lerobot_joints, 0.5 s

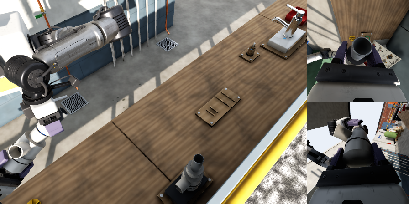R joints 49 7 -30 86 -44 58 -166, 537 39 289, -23 86 46, 7 49 -87, 67. L joints 129 38 -102 99 115 -90 -22, 503 168 351, 17 -5 -98, 97 16 16, 53. Torso joints 296. Base. Camera 934 282 901, -55 26 -80, 43 90 0
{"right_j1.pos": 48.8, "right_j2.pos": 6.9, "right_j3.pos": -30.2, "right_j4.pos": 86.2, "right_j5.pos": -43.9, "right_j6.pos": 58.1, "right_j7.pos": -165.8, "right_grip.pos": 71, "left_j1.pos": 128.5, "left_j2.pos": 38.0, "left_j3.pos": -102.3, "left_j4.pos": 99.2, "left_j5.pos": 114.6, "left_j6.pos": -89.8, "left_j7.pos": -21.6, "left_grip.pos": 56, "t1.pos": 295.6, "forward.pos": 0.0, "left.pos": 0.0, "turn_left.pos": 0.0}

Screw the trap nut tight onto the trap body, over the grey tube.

{"right_j1.pos": 48.8, "right_j2.pos": 6.8, "right_j3.pos": -30.1, "right_j4.pos": 86.2, "right_j5.pos": -43.8, "right_j6.pos": 58.1, "right_j7.pos": -165.8, "right_grip.pos": 62, "left_j1.pos": 127.7, "left_j2.pos": 36.7, "left_j3.pos": -102.1, "left_j4.pos": 99.0, "left_j5.pos": 114.1, "left_j6.pos": -89.0, "left_j7.pos": -20.6, "left_grip.pos": 46, "t1.pos": 295.7, "forward.pos": 0.0, "left.pos": 0.0, "turn_left.pos": 0.0}
